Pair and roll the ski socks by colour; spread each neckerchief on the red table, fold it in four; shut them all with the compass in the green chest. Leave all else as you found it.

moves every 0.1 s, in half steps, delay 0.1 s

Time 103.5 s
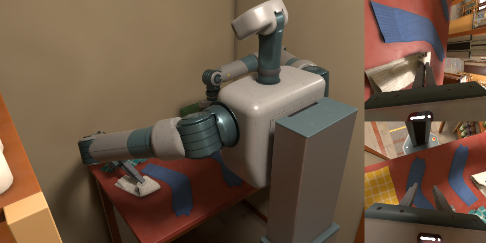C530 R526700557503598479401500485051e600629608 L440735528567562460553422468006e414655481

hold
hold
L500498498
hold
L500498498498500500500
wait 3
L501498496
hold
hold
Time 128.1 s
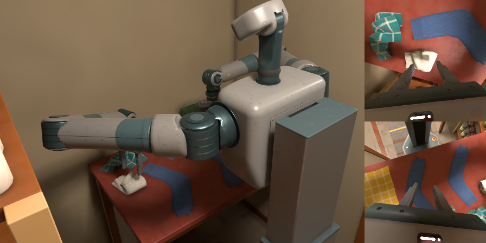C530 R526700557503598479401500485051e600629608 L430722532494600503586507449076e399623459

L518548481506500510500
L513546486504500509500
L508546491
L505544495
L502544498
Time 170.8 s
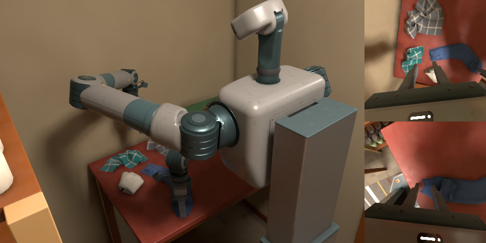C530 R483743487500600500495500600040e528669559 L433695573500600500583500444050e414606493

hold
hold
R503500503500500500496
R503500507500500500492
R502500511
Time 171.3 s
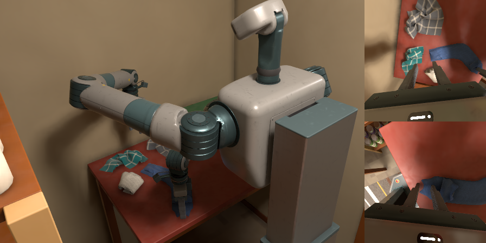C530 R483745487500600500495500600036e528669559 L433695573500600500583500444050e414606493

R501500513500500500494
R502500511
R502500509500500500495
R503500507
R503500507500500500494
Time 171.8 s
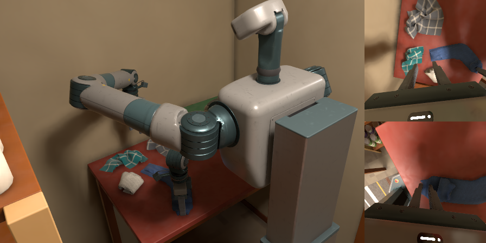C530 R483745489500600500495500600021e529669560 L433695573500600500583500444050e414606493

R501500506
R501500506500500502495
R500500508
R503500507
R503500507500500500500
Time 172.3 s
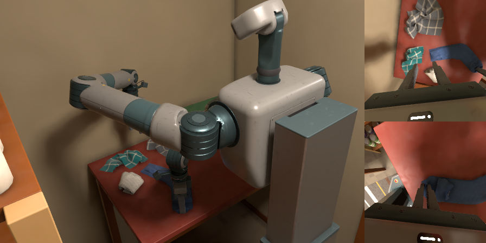C530 R483745491500600500495500600010e530669561 L433695573500600500583500444050e414606493

hold
hold
R502500500500500500497
hold
hold
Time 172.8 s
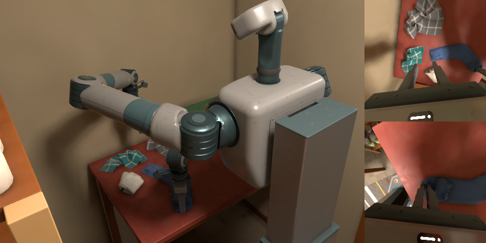C530 R483745492500600500495500600004e530669562 L433695573500600500583500444050e414606493

R502500498500500500503
R502500498500500500495
hold
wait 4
R502490500494500501500e505494513
R502482502488500499500e513490525
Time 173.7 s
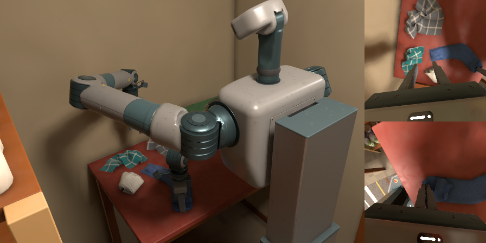C530 R483745492500600500495500600003e530669562 L433695573500600500583500444050e414606493

R501470506482500500500
R502466509478500499500
R502464511473500500500
R501466513471500500500
R502470519467500499500
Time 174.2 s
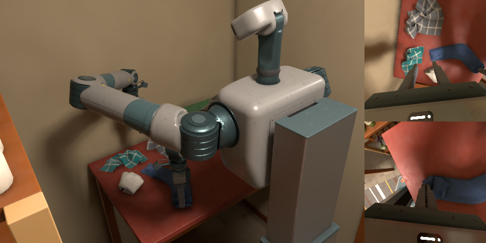C530 R483740493500599488495512599003e534667568 L433695573500600500583500444050e414606493

R501474525466500499500
R501478531462500498500
R500480537457500499500
R501482543457500499500
R500486545457500499500
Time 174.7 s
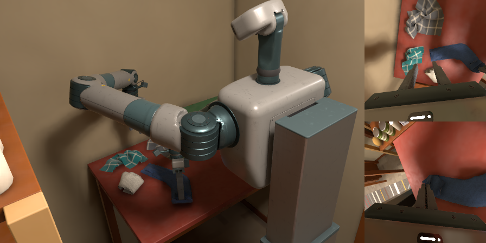C530 R483734499502592461496539592003e546669577 L433695573500600500583500444050e414606493

R501492541459500499500
R500498539459500499500
R500502537461500500500
R501506535464500498500
R501506531467500499500
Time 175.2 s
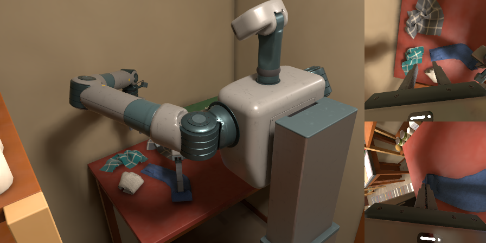C530 R482733508503577436496564577003e559674581 L433695573500600500583500444050e414606493

R500508529474500498500
R500510527482500500500
R501514523488500499500
R502516521
R502516519496500499500
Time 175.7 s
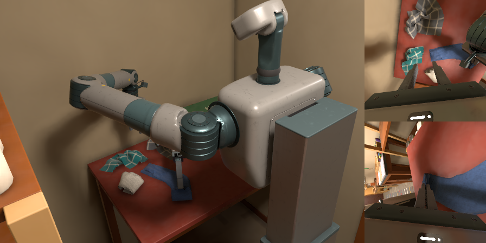C530 R482736514504566425496575566003e562679580 L433695573500600500583500444050e414606493

R503514515
R501510513498500500510
R502506511500500500506
R500500508502500500513
R501498506504500501500
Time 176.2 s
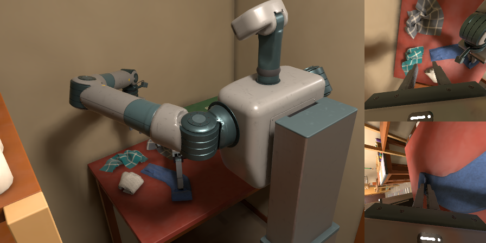C530 R482738517504564424497576564009e563680579 L433695573500600500583500444050e414606493

R503496507506500501500
R501498513510500500500
R502498521512500501500
R500498531516500501500
R500500537520500502503
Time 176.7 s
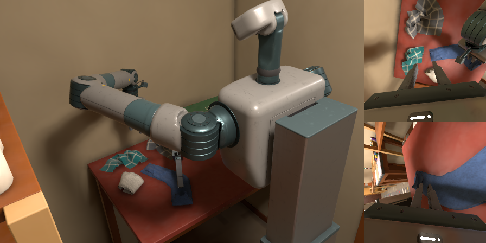C530 R482738520504569428497573569016e562678580 L433695573500600500583500444050e414606493

R501500535522500501500
R502498529524500501506
R502486517526500502500
R502474509528500502510
R502456502530500502500
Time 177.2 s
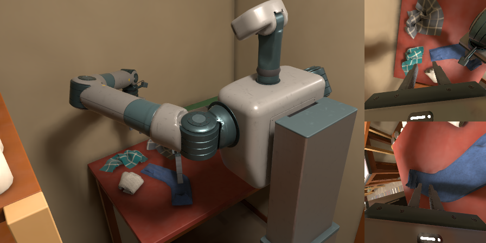C530 R482738526503580440496560580034e562673584 L433695573500600500583500444050e414606493

R502446500533500501506
R502446498534500501500
R503454497534500501504
R502470492534500501500
R501484484533500501500
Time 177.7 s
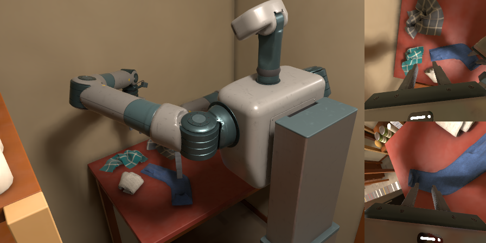C530 R482728526502592460495540592043e558662588 L433695573500600500583500444050e414606493

R502494470534500501500
R505500458536500502504
R504500446536500502500
R505502440536500502500
R505502438534500501500
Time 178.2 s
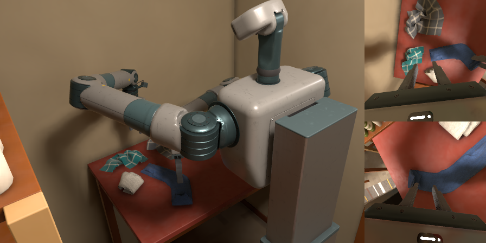C530 R482728519500599484495516599047e547656585 L433695573500600500583500444050e414606493

R505502440533500501500
R506500446526500502500
R503500456522500501503
R504500472
hold
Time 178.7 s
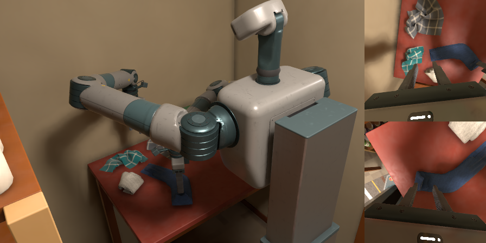C530 R482728508500600505495495600050e532654574 L433695573500600500583500444050e414606493

R503498497502500500500
R504498499
hold
hold
hold
hold
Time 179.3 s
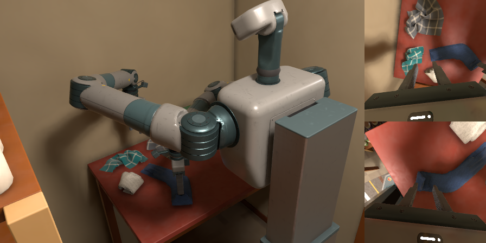C530 R482728507500600507495493600050e530654572 L433695573500600500583500444050e414606493

hold
R503502486502500500497
R504506470
R504510454
R505512448
R504514454502500500500
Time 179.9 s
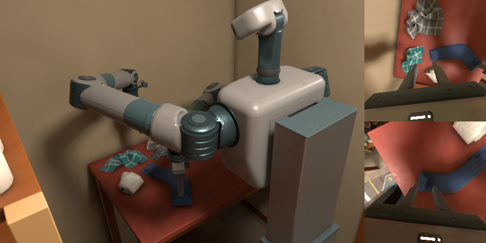C530 R482729504500600507495493600047e528655569 L433695573500600500583500444050e414606493

R504516464
R504518480504500501500
R504520491504500501500
R502522500504500501500
R503526507504500501500
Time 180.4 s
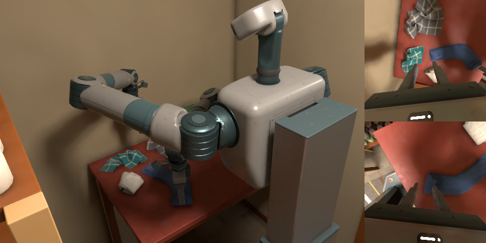C530 R483733496499600509495491599047e525658563 L433695573500600500583500444050e414606493

R502526511504500501500
R502526511504500501500
R502524511
R502526511
R502524511
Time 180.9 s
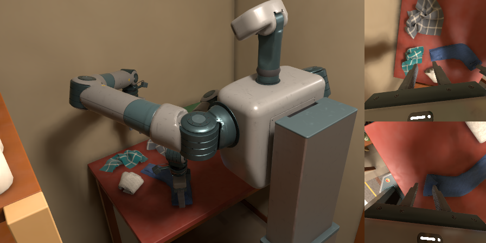C530 R483738498499599512495488599047e525660563 L433695573500600500583500444050e414606493

R502524511
R502520509
R503516507
R501510504
hold
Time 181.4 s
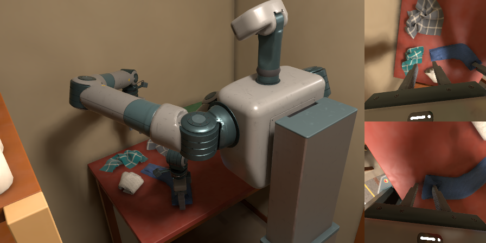C530 R483743500499599512495488599047e527663563 L433695573500600500583500444050e414606493

hold
hold
R503500505500500500495
R503500507500500500491
R502500511
R502500511500500500494
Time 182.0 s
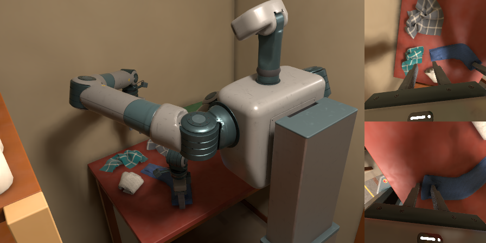C530 R483744501499599512495488599038e527663563 L433695573500600500583500444050e414606493

R501500513
R502500511498500500494
R502500511
R502500509496500501494
R502500509496500501500
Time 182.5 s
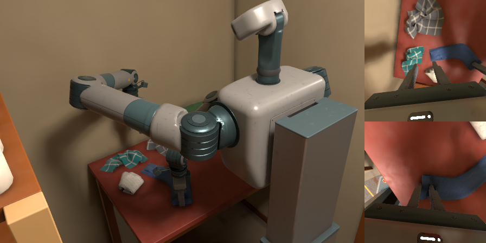C530 R482744503499599512495488599026e528662565 L433695573500600500583500444050e414606493

R503500507496500501493
R502500509496500499500
R502502509496500499495
hold
R503502505
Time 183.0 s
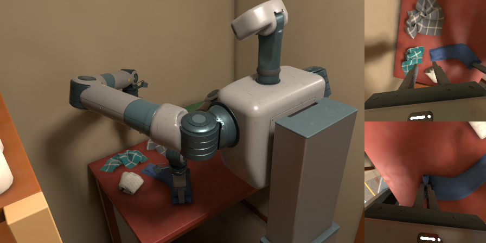C530 R482743505499600509495491599009e530662567 L433695573500600500583500444050e414606493

R503502503498500500500
R503502503496500499500
hold
hold
hold
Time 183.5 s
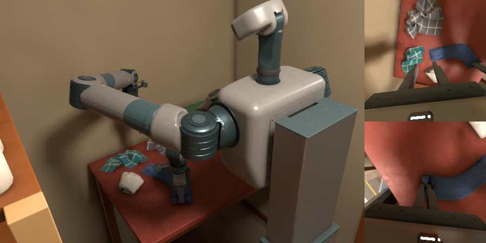C530 R482743505500600507495493600008e531662568 L433695573500600500583500444050e414606493

hold
hold
R503494503496500501500
R503488505490500500500
R502478509484500501500
R502474509480500500495
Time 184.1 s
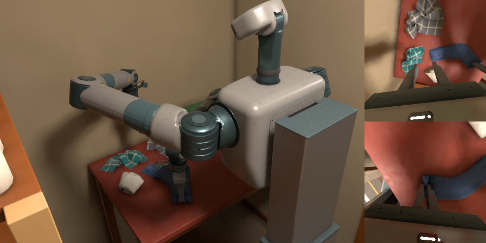C530 R482743506500600503495497600008e532662570 L433695573500600500583500444050e414606493

R502468509476500499500
R502468509474500498500
R502470511471500500500
R501476513469500500500
R503482515467500499500
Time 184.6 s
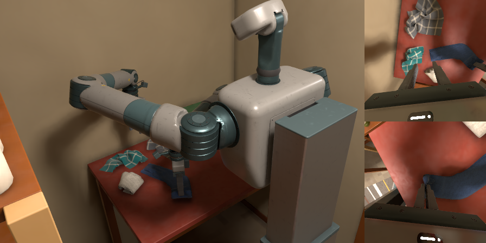C530 R482737508501599486495514599005e540661577 L433695573500600500583500444050e414606493

R502484519462500498500
R501486525457500499500
R500488529453500498500
R500490531453500500500
R501494531455500499500
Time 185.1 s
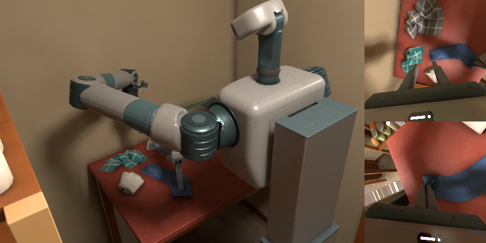C530 R482734513502591459495541591005e552664584 L433695573500600500583500444050e414606493

R500498531457502499500
R500502529459502499500
R500508527459500499500
R503512525459500499500
R503516525464500498500
